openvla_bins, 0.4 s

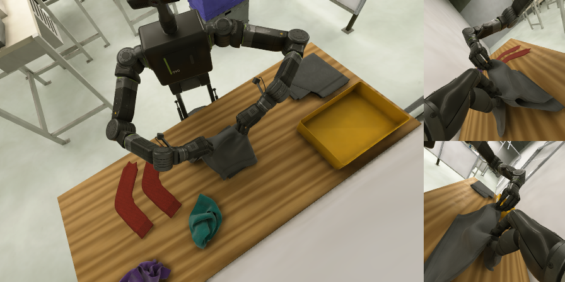R -23 31 866, 40 22 89, 77 -62 -19, 3, tips 15 29 125, 21 46 124, 5 48 126, -13 48 122, -28 48 109. L 126 -58 883, -14 54 83, 85 -36 38, 0, tips 14 -35 124, 24 -47 125, 4 -48 126, -13 -47 122, -28 -49 109. Base. Camera 1786, -14 -40 -91

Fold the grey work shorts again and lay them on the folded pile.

123 114 101 130 132 126 0 128 128 128 128 128 128 128 128 128 128 128 128 128 128 128 123 114 101 126 124 130 0 128 128 128 128 128 128 128 128 128 128 128 128 128 128 128 128 128 128
